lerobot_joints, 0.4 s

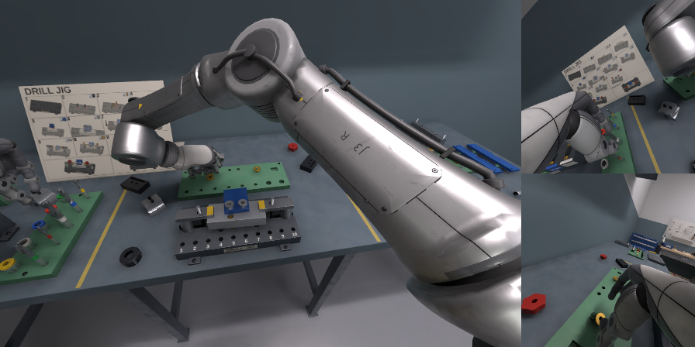R joints 116 4 -112 60 -85 97 -23, 638 76 61, 35 -10 -93, 13 -98 16, 22, tips 15 23 122, 17 76 124, 7 47 80, -11 43 71. L joints 103 109 -84 127 -95 72 -124, 461 380 192, 0 0 -100, -97 -23 0, 6, tips 16 -34 134, 17 -67 135, 7 -47 80, -11 -43 71. Torso joints 618. Base. Head -9 41. Camera 138 -10 465, 74 -12 -66, -16 -99 0
{"right_j1.pos": 116.0, "right_j2.pos": 4.0, "right_j3.pos": -111.9, "right_j4.pos": 60.0, "right_j5.pos": -85.5, "right_j6.pos": 97.0, "right_j7.pos": -23.2, "right_grip.pos": 21, "right_thumb_x.pos": 15.1, "right_thumb_y.pos": 22.9, "right_thumb_z.pos": 122.2, "right_index_x.pos": 17.1, "right_index_y.pos": 75.8, "right_index_z.pos": 123.5, "right_middle_x.pos": 6.8, "right_middle_y.pos": 46.7, "right_middle_z.pos": 80.2, "right_ring_x.pos": -11.0, "right_ring_y.pos": 43.4, "right_ring_z.pos": 71.1, "left_j1.pos": 103.0, "left_j2.pos": 109.4, "left_j3.pos": -84.4, "left_j4.pos": 127.1, "left_j5.pos": -95.3, "left_j6.pos": 71.9, "left_j7.pos": -124.5, "left_grip.pos": 6, "left_thumb_x.pos": 15.8, "left_thumb_y.pos": -34.2, "left_thumb_z.pos": 134.4, "left_index_x.pos": 16.5, "left_index_y.pos": -67.2, "left_index_z.pos": 135.2, "left_middle_x.pos": 7.2, "left_middle_y.pos": -46.6, "left_middle_z.pos": 79.9, "left_ring_x.pos": -10.8, "left_ring_y.pos": -43.3, "left_ring_z.pos": 71.3, "t1.pos": 618.2, "forward.pos": 0.0, "left.pos": 0.0, "turn_left.pos": 0.0, "pan.pos": -9.0, "tilt.pos": 41.0}

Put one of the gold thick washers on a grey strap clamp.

{"right_j1.pos": 113.6, "right_j2.pos": 5.2, "right_j3.pos": -111.4, "right_j4.pos": 61.9, "right_j5.pos": -86.3, "right_j6.pos": 93.1, "right_j7.pos": -21.4, "right_grip.pos": 17, "right_thumb_x.pos": 15.3, "right_thumb_y.pos": 27.8, "right_thumb_z.pos": 121.8, "right_index_x.pos": 17.3, "right_index_y.pos": 71.8, "right_index_z.pos": 123.0, "right_middle_x.pos": 7.0, "right_middle_y.pos": 46.7, "right_middle_z.pos": 79.2, "right_ring_x.pos": -11.0, "right_ring_y.pos": 44.0, "right_ring_z.pos": 70.5, "left_j1.pos": 102.9, "left_j2.pos": 109.5, "left_j3.pos": -84.4, "left_j4.pos": 127.0, "left_j5.pos": -95.3, "left_j6.pos": 71.8, "left_j7.pos": -124.6, "left_grip.pos": 6, "left_thumb_x.pos": 15.8, "left_thumb_y.pos": -34.2, "left_thumb_z.pos": 133.6, "left_index_x.pos": 16.4, "left_index_y.pos": -67.0, "left_index_z.pos": 135.1, "left_middle_x.pos": 7.1, "left_middle_y.pos": -46.6, "left_middle_z.pos": 80.1, "left_ring_x.pos": -10.8, "left_ring_y.pos": -43.3, "left_ring_z.pos": 71.4, "t1.pos": 618.2, "forward.pos": 0.2, "left.pos": 0.0, "turn_left.pos": 0.0, "pan.pos": -8.8, "tilt.pos": 41.0}
